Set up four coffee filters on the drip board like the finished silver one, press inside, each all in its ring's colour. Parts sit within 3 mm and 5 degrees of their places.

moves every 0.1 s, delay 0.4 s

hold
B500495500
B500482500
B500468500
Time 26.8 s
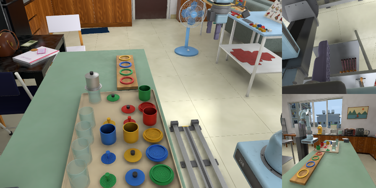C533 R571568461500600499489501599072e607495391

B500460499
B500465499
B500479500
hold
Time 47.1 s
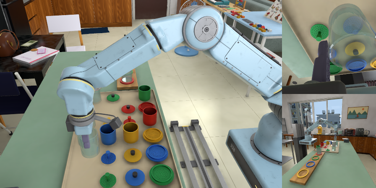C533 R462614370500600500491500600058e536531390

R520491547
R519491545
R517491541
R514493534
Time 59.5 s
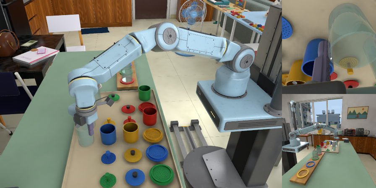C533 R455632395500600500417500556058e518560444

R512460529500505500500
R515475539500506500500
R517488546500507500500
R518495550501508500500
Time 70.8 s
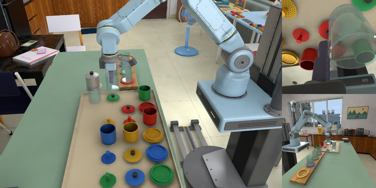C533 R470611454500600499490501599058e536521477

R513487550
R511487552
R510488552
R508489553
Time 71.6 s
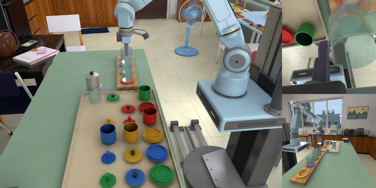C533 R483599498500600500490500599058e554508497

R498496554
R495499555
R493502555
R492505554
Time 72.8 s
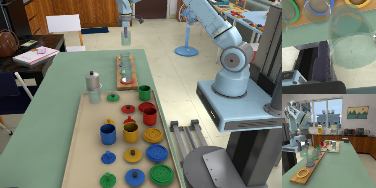C533 R476603568500600499490500599058e546527529

R499523502
R500511500
hold
R500500500
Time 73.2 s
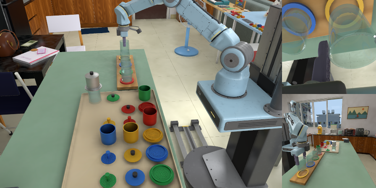C533 R472622578500600499490500599058e539543539

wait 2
R500503499
R500506499
R500510499
R500510500
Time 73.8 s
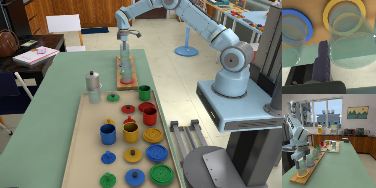C533 R472625578500600500490500599058e539545540

R500506500
hold
hold
R500501500500501500514
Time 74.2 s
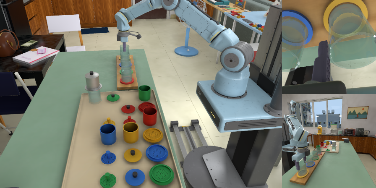C533 R472629578500600500490500599058e538546540

hold
hold
hold
hold
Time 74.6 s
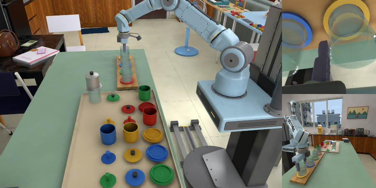C533 R472629578500600500490500599058e538546540

hold
R500494499
R500484498
R501473495
R502463490500499500500
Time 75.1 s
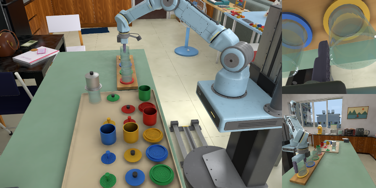C533 R472630578500600500491500600072e538546540

R505464478500498500500
R508475463500498500500
R510487453500497499500
R511494448500497499500
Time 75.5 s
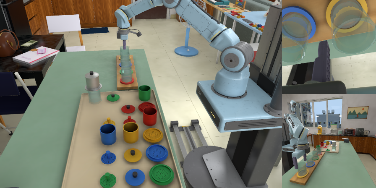C533 R473621576499600500490500600072e539543538

R512497447500497500500
R512498446500497500500e513476477
R512498446500497500500
R512498447500497500500
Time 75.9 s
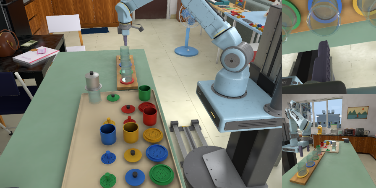C533 R477611559500600500487500599072e544529529

R512497446499497500500
R512497447499497499500
R512498447500497499500
R512498446500497500500
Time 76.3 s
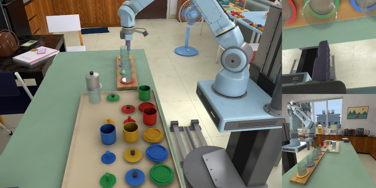C533 R483610533499600501482499598072e551516515

R512498446500497500500
R512498447500497500500
R512498446500496500500
R512497446500497500500
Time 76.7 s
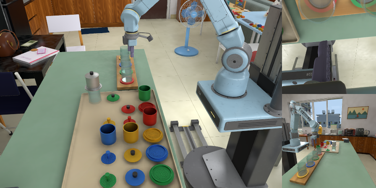C533 R489609509500600500477500597072e555509504

R512498446499497499500
R512498446499497499500
R512498447500497500500
R512498446500497500500
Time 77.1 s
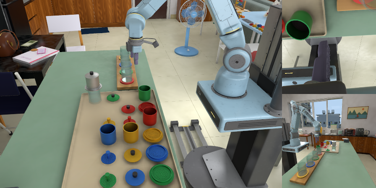C533 R494608486500600501473499596072e558506493

R512498446500497500500
R512498446500497500500
R512498446500497500500
R511498447500497500500e496503482
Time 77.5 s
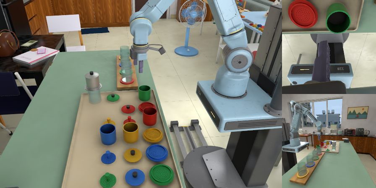C533 R499608465500600501469499595072e559504486

R512498446499497500500
R512498447499497500500
R512498447500497500500
R512499446500497500500
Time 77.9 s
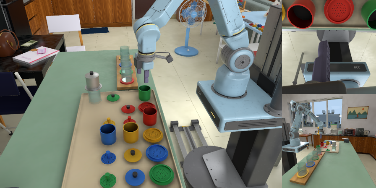C533 R505607441500600501465499594072e559504476

R511507452500497500500
R509520461500497500500
R506534470
R504546479499499500500
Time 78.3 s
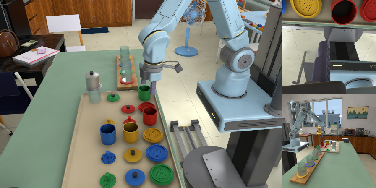C533 R511606418500600501461499592072e557506467

R503550488
R502549494
R501541497
R500530499
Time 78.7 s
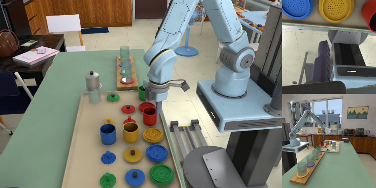C533 R514617402500600501458499591072e552513455

R500518500
hold
R500501501
hold
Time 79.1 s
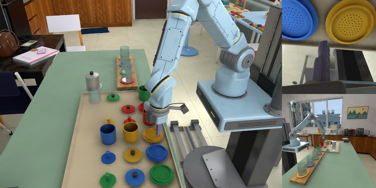C533 R515636399500600501457499590072e544523446

hold
R500507500500499500500
R500514500500499499500
R500512500
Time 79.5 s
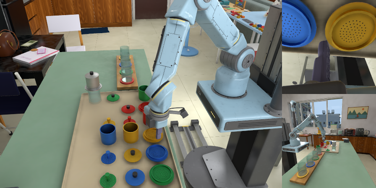C533 R515639400500600501457499590072e542525444

R500505500500500500500
hold
hold
hold
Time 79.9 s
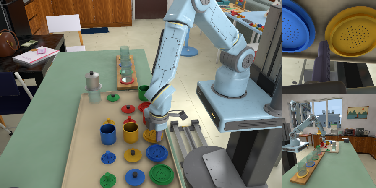C533 R515643400501600501456500590072e541527443

R500500500500500500490
R500500500500500500490
R500500500500500500490
R500500500500500500460
R500500500500500500490
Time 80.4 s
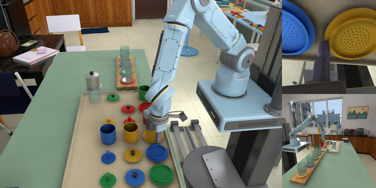C533 R515644400500600501456500590072e540528443

R500500500500500500490
R500495500500500500490
R500485500
R500471501
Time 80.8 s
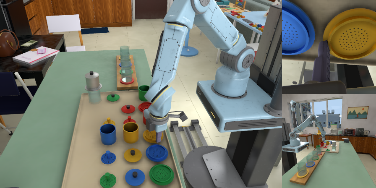C533 R515644400500600501456499590064e540528443

R500458501
R499449503
R499447505e519476523
R498452508e517479523
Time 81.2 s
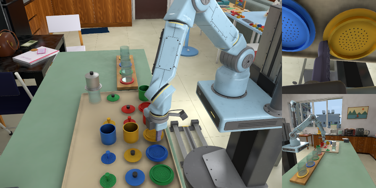C533 R515641400500600501456500590064e541526444

R497461513500501500500
R495475523500502500500
R492490535500502500500
R489499544500502499500
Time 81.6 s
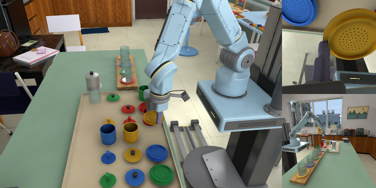C533 R515620401500600501456500590064e549515452

R488501550500503499500
R488501553500503500500
R488501554501503501500
R488501554501503500500
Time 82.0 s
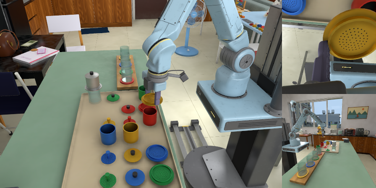C533 R512608413500600500459500591064e555508464

R488501553500503500500
R487501553500503500500
R488501553501503500500
R488502553501503500500
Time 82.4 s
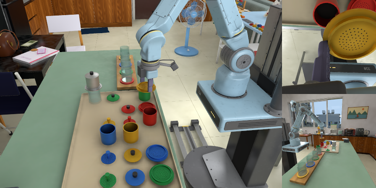C533 R507609433500600500463500593064e557506472

R488501553500503500500
R488501553500503500500
R488501554500503500500
R488501554500504500500e497505526
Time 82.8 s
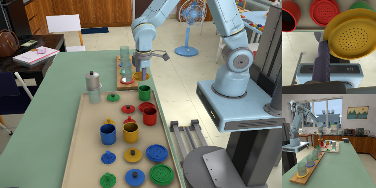C533 R501609460500600501467500594064e558505484

R488501553
R488502553501503501500
R488502552501504501500
R488501554500503500500
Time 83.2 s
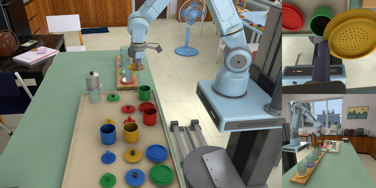C533 R496610480501600500471500596064e557506491

R488501554500503500500
R488501554500503500500
R488501553500503500500
R488501553500503500500
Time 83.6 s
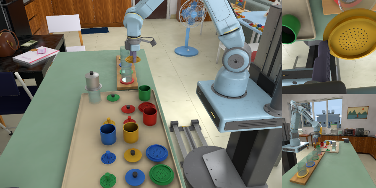C533 R489610506500600500476500597064e554510505

R488501552501503500500
R488502552501503501500
R488502554500503501500
R488501554500504500500
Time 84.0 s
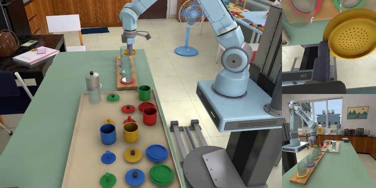C533 R484611527500600500480500598064e551515513

R488501554500504500500
R488505550500503500500
R490510545500502500500
R492514534501502500500
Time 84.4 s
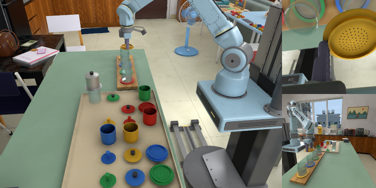C533 R479611550500600500484500599064e547523524

R496517520e495520515
R498514507e499511509
R499506502500500501500e500503503
hold
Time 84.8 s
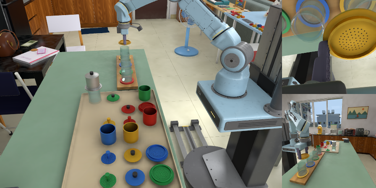C533 R473614574500600500489500599064e540539536

hold
hold
R500504500
R501507500
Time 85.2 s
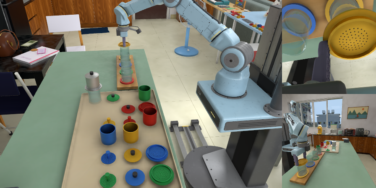C533 R472619577500600500490500599064e540542539

R501509500
R500509499
R500506499
R500502500
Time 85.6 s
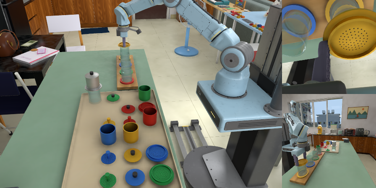C533 R472621577500600500490500599064e540542539

hold
hold
R500501500500500500510
hold
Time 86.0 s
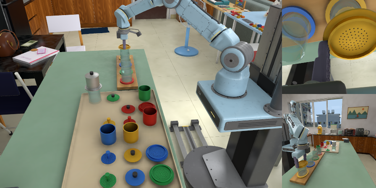C533 R472623577500600500490500599064e539543539

hold
hold
R500499499
R500491497
R500481492
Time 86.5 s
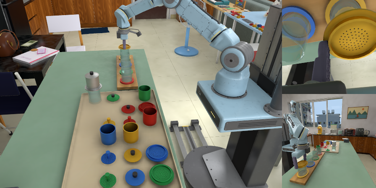C533 R472623577500600500490500599072e539543539

R502477479
R503478465
R504483454
R505489448
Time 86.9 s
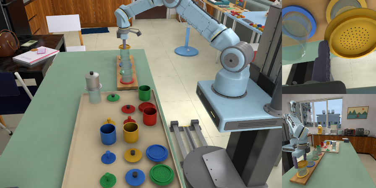C533 R473622576500600500490500600072e540542539

R505494446
R505496445
R505499445
R505500444
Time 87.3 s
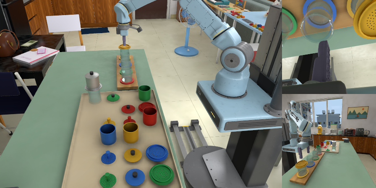C533 R474612562499600500490500600072e543531530

R504501445
R505502445
R505503445
R505503444
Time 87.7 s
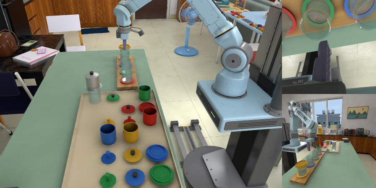C533 R477611538499600500490500600072e546521518

R505504444e500494478
R505505444
R505504446
R505505445
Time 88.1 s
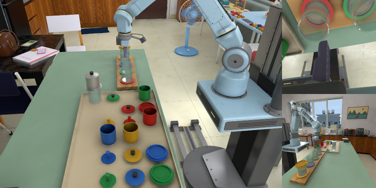C533 R479612514500600500490500600072e547515506

R505505445
R504505446
R505506445
R505507444
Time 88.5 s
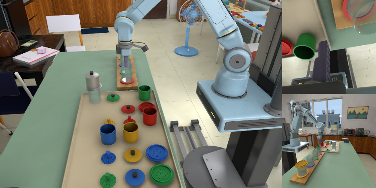C533 R482613490500600501490499600072e547513496

R505506445
R505506446
R505506446
R505507444
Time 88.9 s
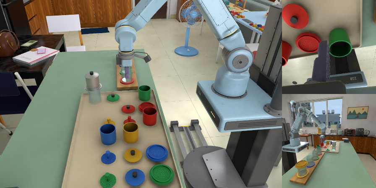C533 R484616466500600501490499600072e545513484

R505508445
R505508446
R505509445e492515472
R505510446e492516471
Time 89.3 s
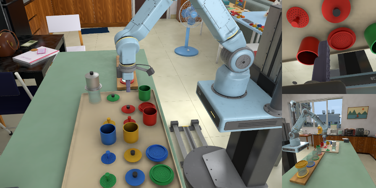C533 R487618442500600501490499600072e543516471

R504511450
R504512455
R503513468
R502512482
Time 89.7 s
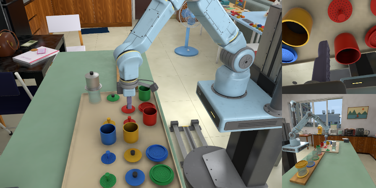C533 R490623415500600501490499600072e539523454

R501508493
R500503498
hold
hold
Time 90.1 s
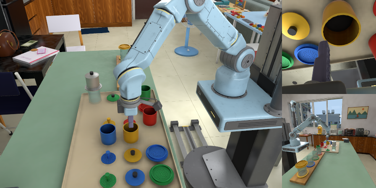C533 R491627399500600501490499600072e538528446

R500509500
R500517500499500500500
R500520500
R500516500
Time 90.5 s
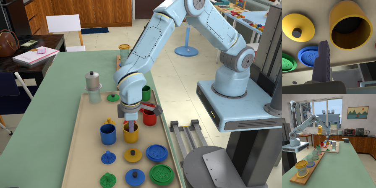C533 R491629397500600501490499600072e537530444

R500509500
hold
hold
hold
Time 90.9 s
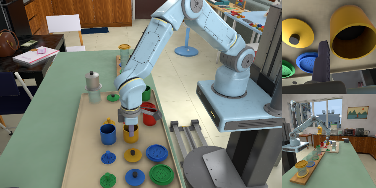C533 R491635397500600500490500600072e535532443

R500500500500500500460
R500500500500500500460
R500500500500500500460
R500500500500500500460
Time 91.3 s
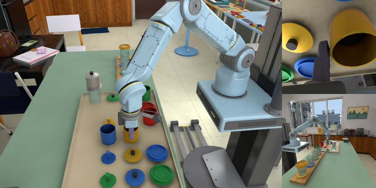C533 R491638397500600500490500600072e534534443

R500500500500500500490
R500500500500500500490
R500499500500500500490
R500491502
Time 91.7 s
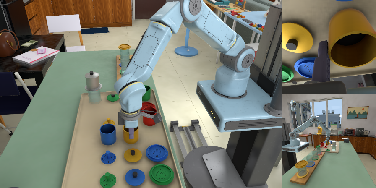C533 R491638397500600500490500600058e534534443

R500481505
R499474517
R497472530
R496475541
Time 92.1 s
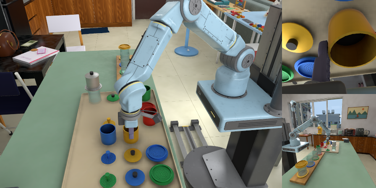C533 R491637397500600500490500600057e534534443

R496479547
R495482550
R495484551
R495487552
